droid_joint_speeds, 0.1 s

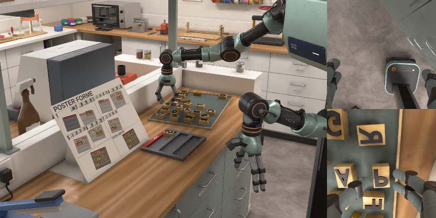R joints 28 42 47 36 -85 8, 481 -611 49, -1 0 -100, 82 -58 -1, 37, tips 0 -28 146, 12 26 147, -12 26 147. L joints 18 8 96 9 -114 91, 497 281 107, 0 0 -100, 0 -100 0, 126, tips 0 75 145, 12 -74 147, -12 -74 147. Torso joints 846. Base. Camera 1085 1268 760, -28 -89 -36, -95 30 0

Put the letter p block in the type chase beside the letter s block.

[0.03, -0.03, -0.14, -0.02, 0.10, -0.06, 0.70, 0.000, 0.000, 0.000, 0.000, 0.000, 0.000, 0.000, 0.000, 0.000, 0.00, -0.01, 0.01, -0.01, -0.01, 0.00, 0.00, 0.000, 0.000, 0.000, 0.000, 0.000, 0.000, 0.000, 0.000, 0.000, 0.000, 0.000, 0.000, 0.00]
